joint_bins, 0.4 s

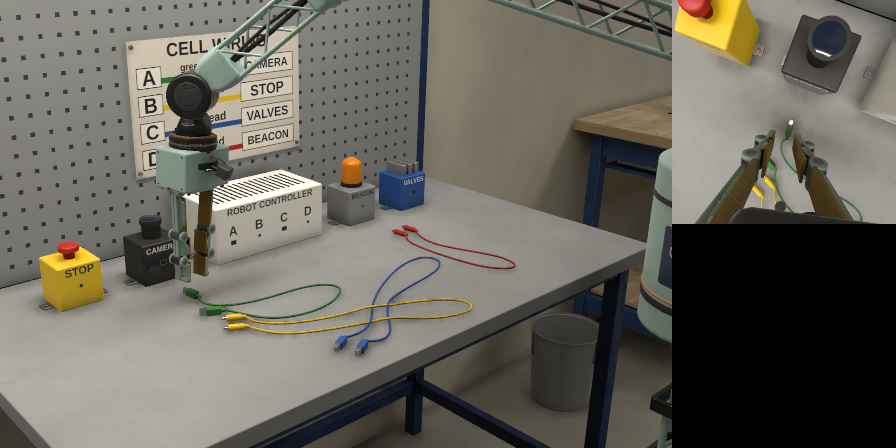R joints 42 67 62 4 48 32, 803 -676 72, 7 1 -100, -97 -23 -7, 37. Torso joints 280. Base. Camera 1589 652 711, -62 -71 -34, -75 66 0

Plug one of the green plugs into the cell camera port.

133 121 138 155 127 49 53 128 128 128 128
